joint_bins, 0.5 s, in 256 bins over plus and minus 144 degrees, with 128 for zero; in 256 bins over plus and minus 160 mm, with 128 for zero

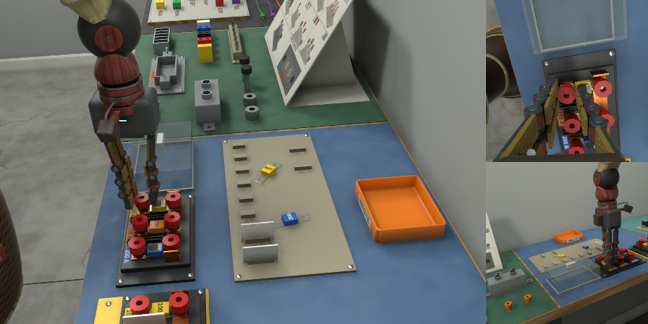R joints -19 5 45 110 0 20 -78, 409 129 58, 0 0 -100, 99 11 0, 23. Torso joints 305. Camera 696 -511 583, -15 81 -57, 99 15 -4

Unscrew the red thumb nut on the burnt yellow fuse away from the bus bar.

128 128 128 128 128 128 73 36 128
